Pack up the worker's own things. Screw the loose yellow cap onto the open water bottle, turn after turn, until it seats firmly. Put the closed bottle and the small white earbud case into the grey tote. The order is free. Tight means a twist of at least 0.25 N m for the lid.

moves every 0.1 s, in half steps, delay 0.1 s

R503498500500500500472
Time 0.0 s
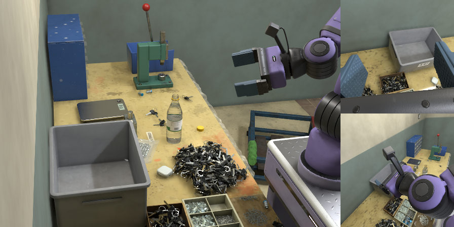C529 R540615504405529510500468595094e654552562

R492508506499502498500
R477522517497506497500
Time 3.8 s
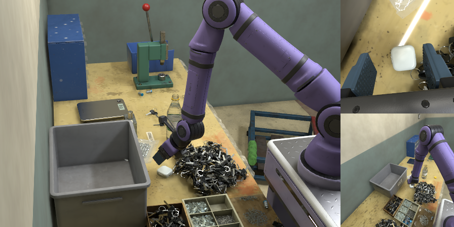C529 R497743601455582535561500579066e540600590

hold
hold
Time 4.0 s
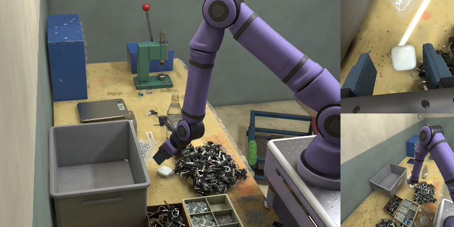C529 R497743601455582535561500579066e540600590

R500514503
R500530506
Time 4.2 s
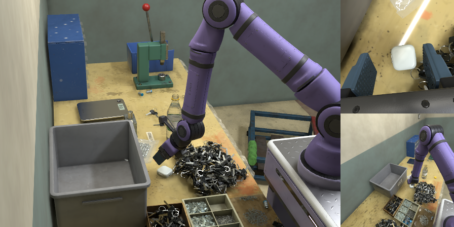C529 R497744601455582535561500579066e540600590

R498542507
R498546507
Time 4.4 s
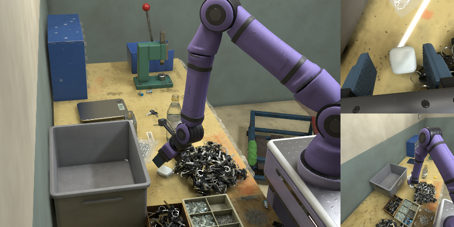C529 R496750603455582535561500579066e537606592

R500542506
R501534504
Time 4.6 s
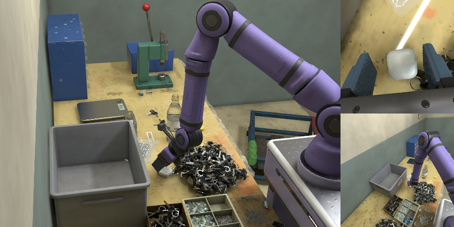C529 R496754603455582535561500579066e536609593

R501528502
R502522499
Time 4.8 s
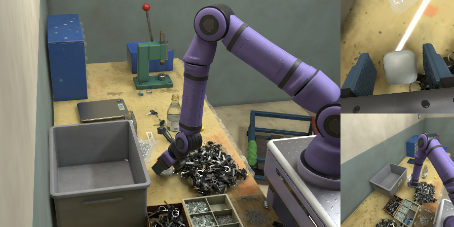C529 R496757604455582535561500579066e535613595

R503510497
hold
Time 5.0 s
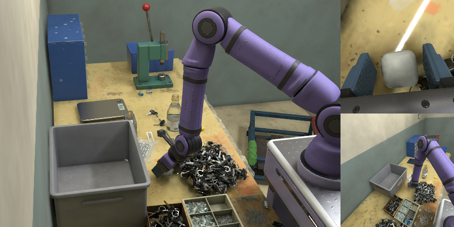C529 R496760604455582535561500579066e534616596

R502498499
R502496499500502500460
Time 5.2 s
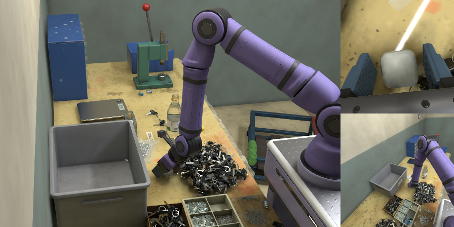C529 R496760604455582535561500579066e534616596

R502496499500502500460
R502498499500500500460
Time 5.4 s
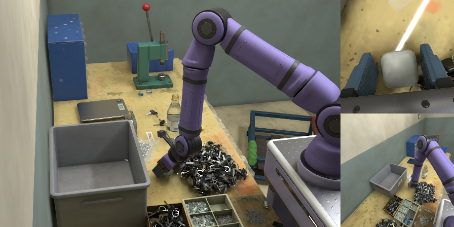C529 R496760604455582535562500579049e534616596

R502498499500500500490
R502494499500500500490
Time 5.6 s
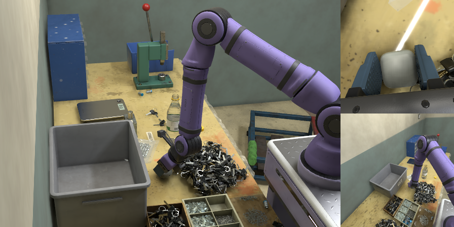C529 R496760604455582535562500579047e534616596

R502476499500500500490
R502452499
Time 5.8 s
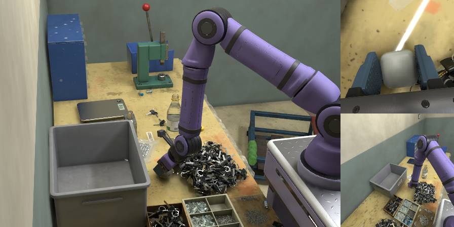C529 R496759604455582535562500579047e534616596

R502430499
R503420500
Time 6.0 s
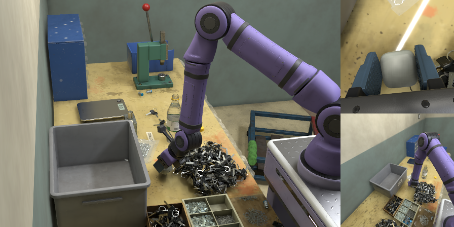C529 R496753603455582535562500579047e535611594

R503430500
R502448499
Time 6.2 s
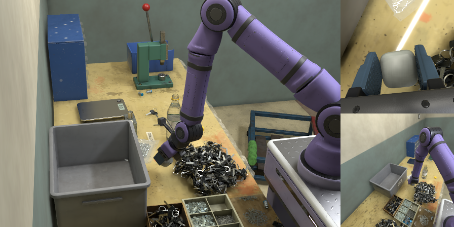C529 R496744604455582535562500579047e539603592

R502472499
hold
